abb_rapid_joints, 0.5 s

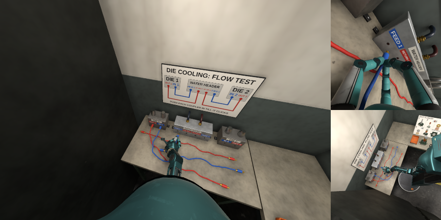R joints 7 -5 87 40 -41 30, 546 -39 55, 87 -30 -39, -10 -88 46, 1, tips 0 -12 152, 1 1 147, -11 6 152. Torso joints 837. Base. Camera 109 8 851, 68 7 -73, 10 -99 0
MoveAbsJ [6.9,-4.9,87.2,39.9,-40.7,30.2], vmax, fine, tool0;
g_MoveTo 0.9;
Set_thumb [0.0,-12.5,151.7];
Set_index [0.9,0.5,147.5];
Set_middle [-11.1,6.4,151.9];
Set_torso [836.8];
Set_base [0.0,0.0,0.0];

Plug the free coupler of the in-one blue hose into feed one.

MoveAbsJ [7.7,-2.3,83.9,43.8,-42.7,24.3], vmax, fine, tool0;
g_MoveTo 0.0;
Set_thumb [0.0,-2.2,146.5];
Set_index [-4.0,-2.4,144.3];
Set_middle [3.0,-1.6,143.8];
Set_base [-0.2,0.0,0.0];
